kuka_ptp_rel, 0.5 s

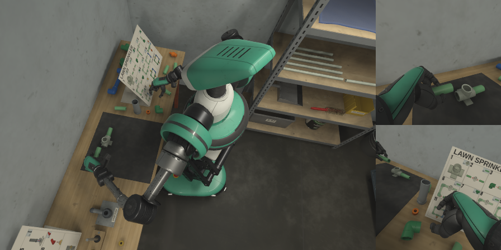R joints 42 63 -82 119 17 -26 71, 387 -89 97, 2 38 -93, 92 36 17, 24, tips 15 20 124, 15 74 126, 7 44 74, -10 40 66, -22 39 59. L joints -12 75 -27 93 48 9 64, 442 393 77, 35 -54 -76, -92 -34 -18, 10, tips 16 -30 124, 15 -65 125, 7 -45 63, -10 -43 56, -22 -41 51. Torso joints 361. Base. Camera -114 503 1305, 17 -39 -90, -85 -52 7

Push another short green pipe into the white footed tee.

R: PTP_REL {A1 0.15, A2 0.17, A3 0.02, A4 0.31, A5 0.13, A6 -0.17, A7 -0.03}
R: GRIP(24.2)
L: PTP_REL {A1 8.79, A2 -6.10, A3 -9.23, A4 -6.99, A5 -7.12, A6 1.42, A7 3.66}
L: GRIP(0.0)
L: SET_thumb({thumb_x 0.2, thumb_y 1.1, thumb_z 0.8})
L: SET_index({index_x -0.2, index_y -0.8, index_z 0.3})
SET_torso({t1 -1.4})
